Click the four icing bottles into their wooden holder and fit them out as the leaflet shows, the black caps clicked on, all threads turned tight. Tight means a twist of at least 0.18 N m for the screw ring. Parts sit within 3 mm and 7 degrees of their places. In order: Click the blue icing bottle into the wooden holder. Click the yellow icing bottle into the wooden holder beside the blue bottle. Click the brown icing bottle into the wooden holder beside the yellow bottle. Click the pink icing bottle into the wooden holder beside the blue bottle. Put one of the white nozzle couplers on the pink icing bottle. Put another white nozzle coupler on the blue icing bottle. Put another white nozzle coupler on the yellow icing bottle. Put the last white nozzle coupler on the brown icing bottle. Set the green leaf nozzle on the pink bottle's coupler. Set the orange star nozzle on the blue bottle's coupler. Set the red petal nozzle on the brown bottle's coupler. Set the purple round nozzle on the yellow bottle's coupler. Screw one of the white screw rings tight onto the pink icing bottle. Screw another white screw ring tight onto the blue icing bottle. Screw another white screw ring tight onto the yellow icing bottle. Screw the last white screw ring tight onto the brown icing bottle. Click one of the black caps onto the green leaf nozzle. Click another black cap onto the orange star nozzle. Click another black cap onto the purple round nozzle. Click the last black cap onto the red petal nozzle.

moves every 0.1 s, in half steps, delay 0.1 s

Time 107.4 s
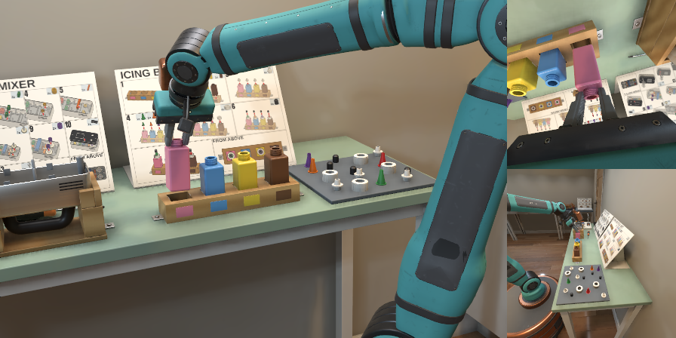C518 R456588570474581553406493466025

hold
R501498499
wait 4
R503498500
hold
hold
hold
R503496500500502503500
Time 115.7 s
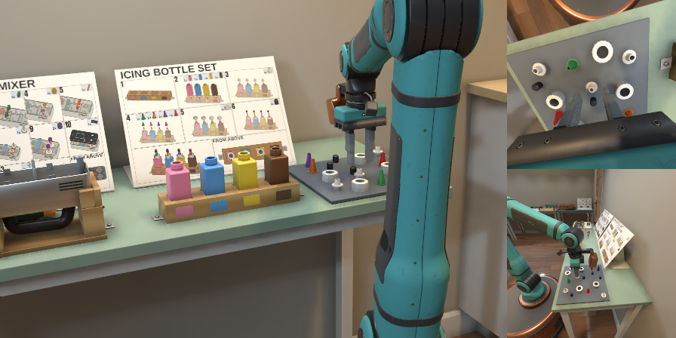C518 R557614608500600500406500465036

R500534497
R500538497
R499532499
R500526497
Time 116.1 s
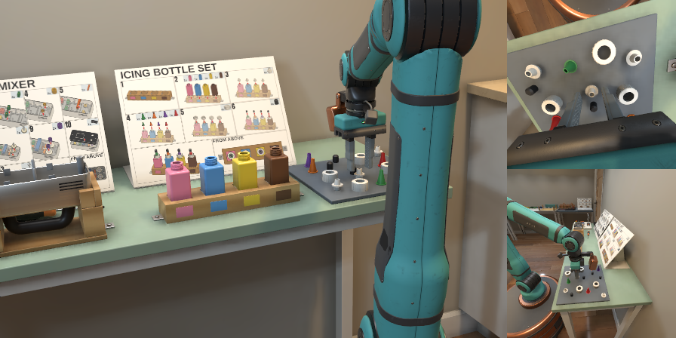C518 R557619608500600500406500465036

hold
R501506499
hold
R500498500500500500464
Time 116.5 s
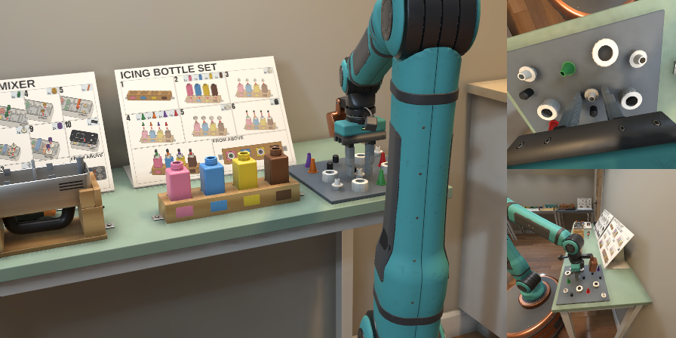C518 R557622608500600500406500465036

hold
hold
hold
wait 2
R498476496
